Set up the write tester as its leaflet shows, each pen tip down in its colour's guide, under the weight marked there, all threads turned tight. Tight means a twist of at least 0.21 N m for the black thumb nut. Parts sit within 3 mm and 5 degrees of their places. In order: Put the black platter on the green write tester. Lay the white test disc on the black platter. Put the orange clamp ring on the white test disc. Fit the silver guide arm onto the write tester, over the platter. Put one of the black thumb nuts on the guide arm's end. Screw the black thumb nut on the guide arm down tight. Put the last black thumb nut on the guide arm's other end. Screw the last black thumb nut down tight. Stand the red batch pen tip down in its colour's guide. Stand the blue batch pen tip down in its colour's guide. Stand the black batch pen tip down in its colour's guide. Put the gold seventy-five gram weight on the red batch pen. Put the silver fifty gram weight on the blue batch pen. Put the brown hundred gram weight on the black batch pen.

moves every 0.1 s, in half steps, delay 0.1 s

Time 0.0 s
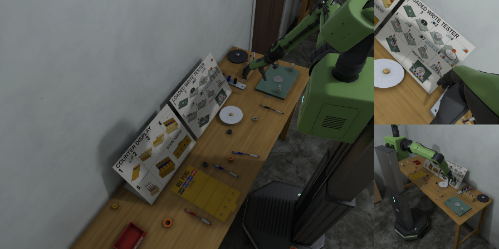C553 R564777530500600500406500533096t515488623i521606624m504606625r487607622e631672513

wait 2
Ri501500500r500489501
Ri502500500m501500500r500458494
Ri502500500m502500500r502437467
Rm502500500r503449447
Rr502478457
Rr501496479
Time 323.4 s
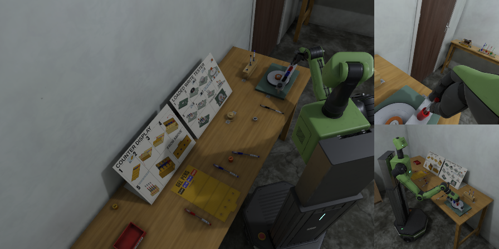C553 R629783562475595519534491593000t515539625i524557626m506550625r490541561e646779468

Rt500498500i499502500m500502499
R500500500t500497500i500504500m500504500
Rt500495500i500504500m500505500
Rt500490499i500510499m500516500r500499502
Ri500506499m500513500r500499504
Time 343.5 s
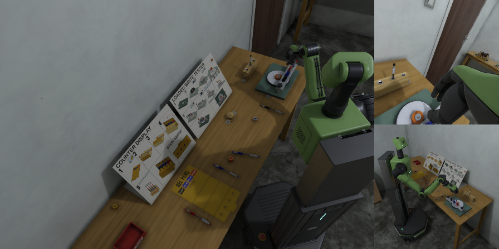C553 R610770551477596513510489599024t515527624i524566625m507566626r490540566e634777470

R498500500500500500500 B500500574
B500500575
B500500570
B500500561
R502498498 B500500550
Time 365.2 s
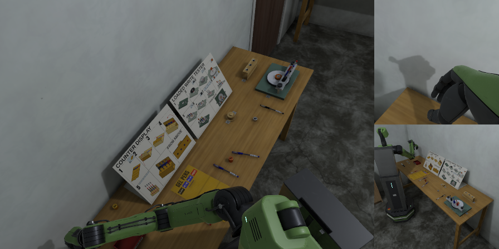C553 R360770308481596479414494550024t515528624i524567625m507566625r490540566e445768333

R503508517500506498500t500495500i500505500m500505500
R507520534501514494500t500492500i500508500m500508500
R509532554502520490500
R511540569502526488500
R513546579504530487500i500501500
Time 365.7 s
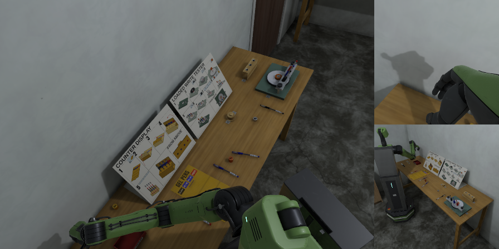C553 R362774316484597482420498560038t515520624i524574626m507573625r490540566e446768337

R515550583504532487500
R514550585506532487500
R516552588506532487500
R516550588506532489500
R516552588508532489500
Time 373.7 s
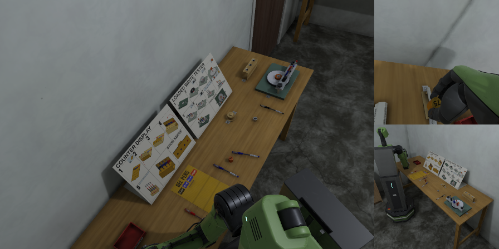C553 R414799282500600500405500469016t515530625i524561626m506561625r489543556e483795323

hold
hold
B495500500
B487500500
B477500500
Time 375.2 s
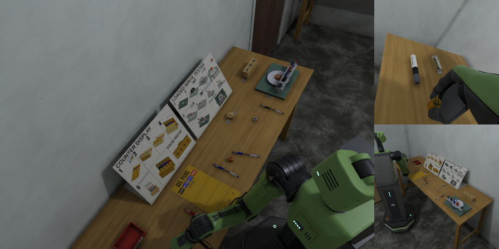C553 R463798309500600500405500469016t515530625i524561626m506561625r489543556e529795349

B429500500
B433500500
B437500500
B443500500
B449500500
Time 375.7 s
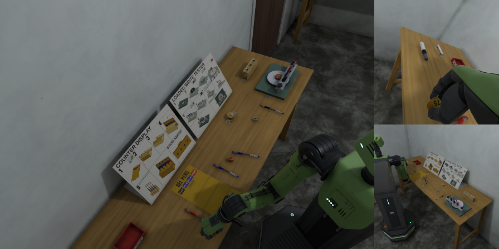C553 R494798327500600500405500469016t515530624i524561626m506562625r489543556e561795366

B457500499
B464500499
B473500500
B483500500
hold
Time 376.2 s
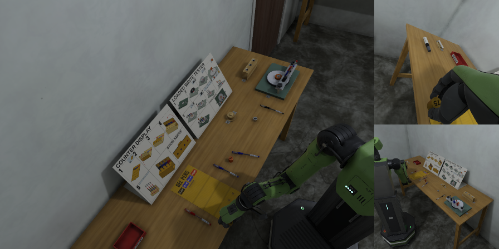C553 R511798336500600500405500469016t515530624i524561626m506562625r489543556e580795377

B498500497
B500500490
B499500481
B498500472
B497500464
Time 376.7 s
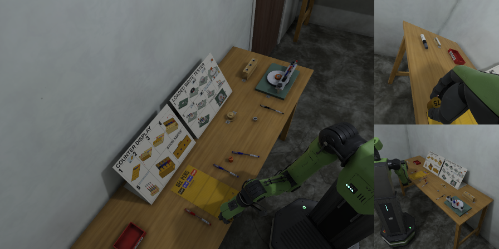C553 R512799341500600500404500472016t515530624i524561626m506562625r489543556e582795379

B497500457
R500500502 B497500449
B496500443
B495500437
R502498500 B495500431
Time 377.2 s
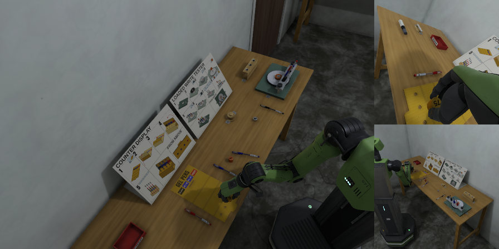C553 R513799366500600500401500490016t515530624i524561626m506562625r489543556e589795390

B495500426
B494500422
B494501419
B494501415
R502500500500502500500 B494501414
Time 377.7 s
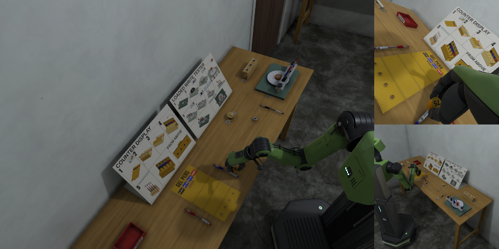C553 R525799403500600500402500517016t515530624i524561626m506562625r489543556e604795405

B494501413
B494501414
R500498500 B494501414
B494501415
B494501417
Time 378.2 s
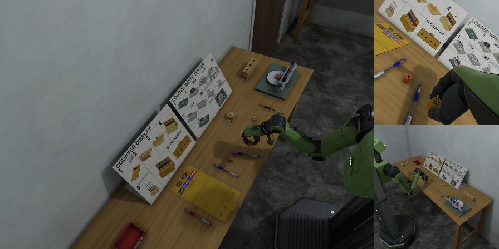C553 R549799439500600500412500548016t515530624i524561626m506562625r489543556e625795416

B494501421
B495500426
B495500430
B495500435
B496500441
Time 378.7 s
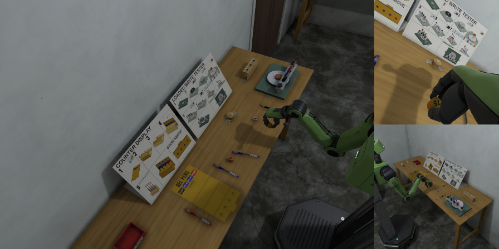C553 R579799463500600500428500570016t515530624i524561626m506562625r489543556e646795421

B497500448
B497500455
R498500500 B497500463
B498500470
B499500478
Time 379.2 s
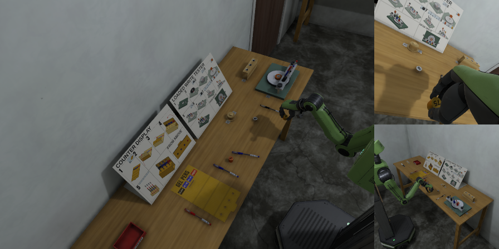C553 R600799473500600500441500581016t515530624i524561626m506562625r489543556e660795420

R498500500500498500500 B499500487
R496500499
hold
hold
hold
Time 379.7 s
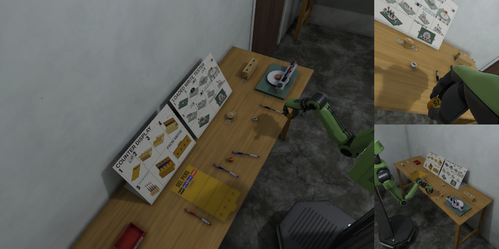C553 R604799474500600500443500582016t515530624i524561626m506562625r489543556e663795419

R500496502
R503480507500504500500
R506458515500508500500i497487495
R508432526500514500500
R509418534500518500500
R515414547502524502500
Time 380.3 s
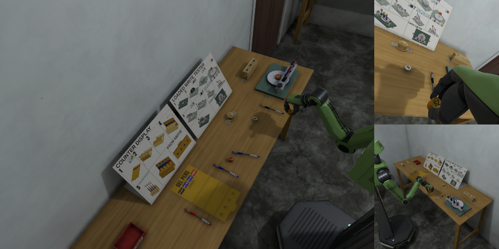C553 R605791477500600500448500585016t515530624i523561626m506562625r489543556e660793425

R519420560501530504500
R523440569503534507500
R527462573503536507500
R528482576503536509500
R528492577505536509500
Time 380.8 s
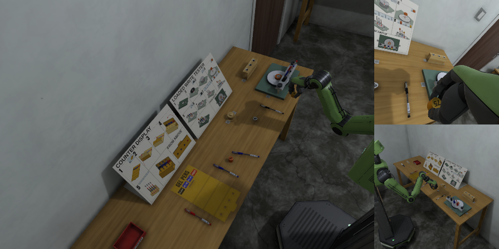C553 R610773493496600502472497596016t515530624i523560626m506561625r489543556e659782443

R530498580504536511500
R530500580504536511500
R530500580502536512500
R531500582502534512500
R533500586502534512500
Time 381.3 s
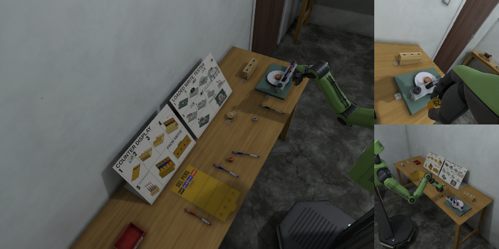C553 R617772513487599507505494600016t515530624i523560626m506561625r489543556e666776452

R532500588502534514500
R534500591502534514500
R535500595502534514500
R537500597500530514500
R535500597500526512500
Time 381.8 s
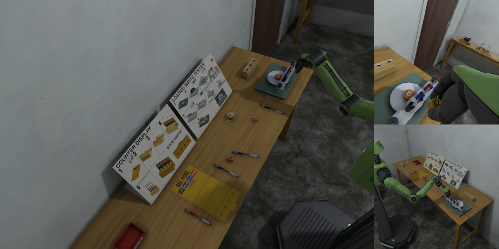C553 R625773537478597513536496593016t515530624i523560626m506561625r489543556e668767461

R531498586500518510500
R527498573503510507500
R518498552
R513498533
R506498515
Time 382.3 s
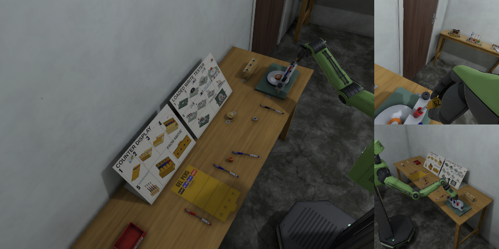C553 R632773557473595516550499587016t515530624i523560626m506561625r489543556e666756468

hold
hold
R500500498
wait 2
R500498500
R502498500
hold
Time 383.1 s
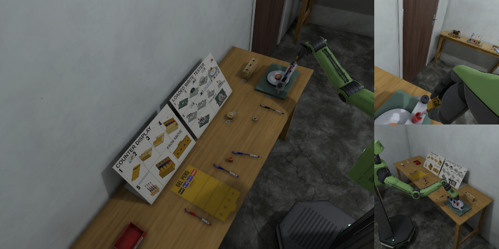C553 R633773560473595517549498587016t515530624i523560626m506561625r489543556e666755468

hold
hold
R498502500
R498506500498500500500
R498510500496500499500
R498510500
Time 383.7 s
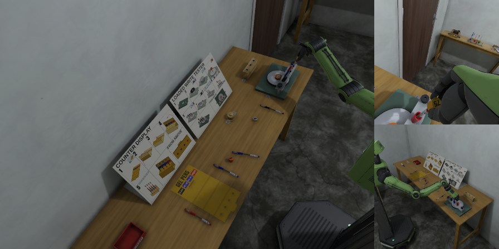C553 R633774560473595516549499587016t515530624i523560626m506561625r489543556e666754468

R498512502
R498512502
R498510502
R496510501502498500500
R496510501
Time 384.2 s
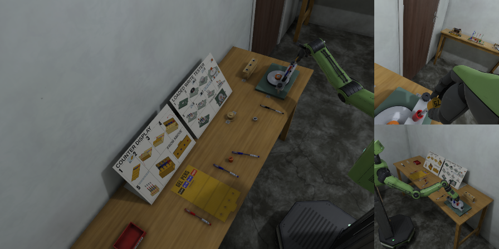C553 R632777561473595515549500587016t515530624i523560626m506561625r489543556e665755468

R496510499500498500500
R496510501500498500500
R496510501
R498508502500498500500
R498504500
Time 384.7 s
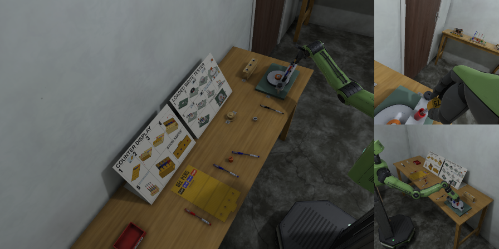C553 R631780561473595515547499588016t515530624i523560626m506561625r489543556e665756468

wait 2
R500500500
Rt502511497i499492497m500496498
Rt500503500i500498500m500499500
Rt500499500i500501500m500501500
Rt500498500i500503500m500503500
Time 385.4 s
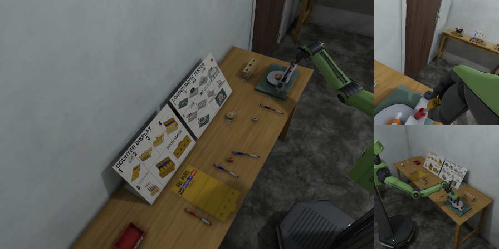C553 R631780561473595515547499588017t515529625i524561626m506561625r489543556e665756468

Rt500497500i499504500m500504500
Rt500495500i500507500m500505500r500500501
Rt501493500i500510500m500509500r500499505
Rr501497506
Rr501498507
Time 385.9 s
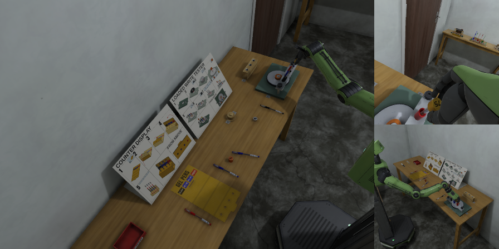C553 R631780561473595515547499588030t515523625i523569626m506568625r489542557e665756468

Rr500499505
Rr500500504
hold
R502494498
R505480497500502500500
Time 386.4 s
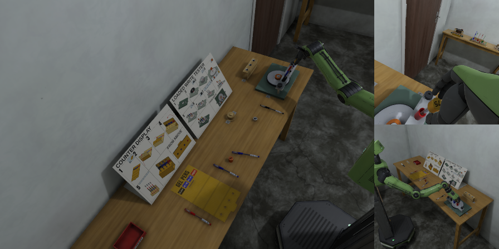C553 R631780561473595515547499588038t515520625i523573626m506573625r490540566e665756468

R509464493498506502500
R513452492498508502500
R514450490498508502500
R511458492498506500500
R509468495498504500500
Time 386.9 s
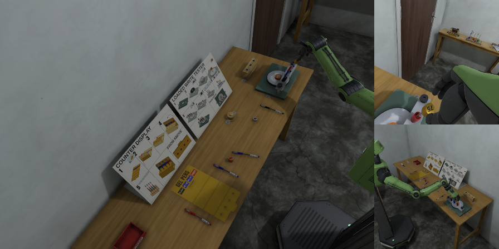C553 R634771560473595515551501586038t515520625i523573626m506573625r490540566e666753469

R504484499
hold
hold
R484500483500496498500t500499500i500501500m500501500
R469500467502490498500
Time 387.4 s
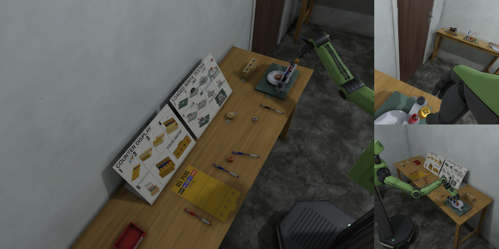C553 R635767559473595515553502585038t515520625i523573626m506573625r490540566e666752470

R451500452505482495500
R444498444505474493500
R441500442506468491500
R440500444504466488500
R442500446504466488500
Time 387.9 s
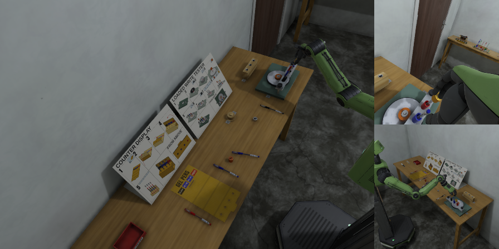C553 R623767547476596514537496593040t515519625i523574626m506574625r490540566e664760465

R442498446504466488500
R440500446502466488500
R440498446502466488500
R440498446502466490500
R440500446502466490500
